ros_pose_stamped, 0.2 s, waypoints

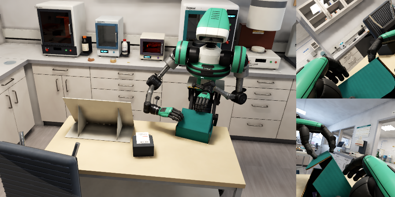R 455 -131 950, -14 78 -61, 42 60 68, 48, tips 15 15 124, 21 79 125, 5 79 125, -13 79 122, -28 81 109. L 406 -19 1005, 54 -10 -84, -82 14 -55, 43, tips 15 -18 124, 21 -76 125, 4 -75 125, -12 -76 121, -28 -78 109. Base. Camera 1925 39 1818, -87 -23 -45, -27 96 3
right_pose: {position: {x: 0.4554, y: -0.1312, z: 0.9503}, orientation: {x: -0.164, y: -0.881, z: -0.414, w: 0.158}}
right_gripper: {position: 0.0485}
right_thumb: {thumb_x: 0.0154, thumb_y: 0.0155, thumb_z: 0.1242}
right_index: {index_x: 0.0210, index_y: 0.0788, index_z: 0.1251}
right_middle: {middle_x: 0.0045, middle_y: 0.0791, middle_z: 0.1252}
right_ring: {ring_x: -0.0126, ring_y: 0.0792, ring_z: 0.1217}
right_little: {little_x: -0.0277, little_y: 0.0812, little_z: 0.1089}
left_pose: {position: {x: 0.4059, y: -0.0187, z: 1.0055}, orientation: {x: -0.616, y: 0.734, z: -0.219, w: 0.183}}
left_gripper: {position: 0.0429}
left_thumb: {thumb_x: 0.0147, thumb_y: -0.0178, thumb_z: 0.1245}
left_index: {index_x: 0.0210, index_y: -0.0760, index_z: 0.1250}
left_middle: {middle_x: 0.0044, middle_y: -0.0754, middle_z: 0.1250}
left_ring: {ring_x: -0.0123, ring_y: -0.0760, ring_z: 0.1212}
left_little: {little_x: -0.0277, little_y: -0.0783, little_z: 0.1089}
base: {forward: 0.0000, left: 0.0000, turn_left: 0.000}

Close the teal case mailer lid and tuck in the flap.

right_pose: {position: {x: 0.4659, y: -0.1370, z: 0.9606}, orientation: {x: -0.164, y: -0.882, z: -0.413, w: 0.158}}
right_gripper: {position: 0.0480}
right_thumb: {thumb_x: 0.0153, thumb_y: 0.0154, thumb_z: 0.1242}
right_index: {index_x: 0.0208, index_y: 0.0767, index_z: 0.1249}
right_ring: {ring_x: -0.0126, ring_y: 0.0790, ring_z: 0.1215}
right_little: {little_x: -0.0278, little_y: 0.0813, little_z: 0.1089}
left_pose: {position: {x: 0.4029, y: -0.0181, z: 0.9949}, orientation: {x: -0.610, y: 0.739, z: -0.221, w: 0.181}}
left_gripper: {position: 0.0431}
left_thumb: {thumb_x: 0.0147, thumb_y: -0.0179, thumb_z: 0.1241}
left_ring: {ring_x: -0.0123, ring_y: -0.0761, ring_z: 0.1212}
left_little: {little_x: -0.0278, little_y: -0.0784, little_z: 0.1094}
